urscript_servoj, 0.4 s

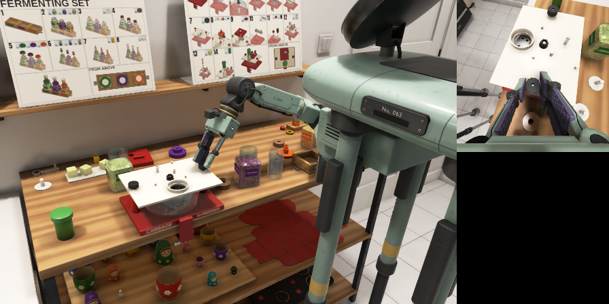R joints 44 87 -65 129 -65 76 -18, 523 243 127, -15 59 -80, 97 26 1, 25. Torso joints 619. Base. Camera -340 696 632, 76 -47 -44, -52 -86 3
servoj([0.7751, 1.5149, -1.1279, 2.2513, -1.1324, 1.3262, -0.3118])
rq_move(202)
set_torso([0.619])
set_base([0.000, 0.000, 0.0000])

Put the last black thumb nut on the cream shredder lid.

rq_move(174)
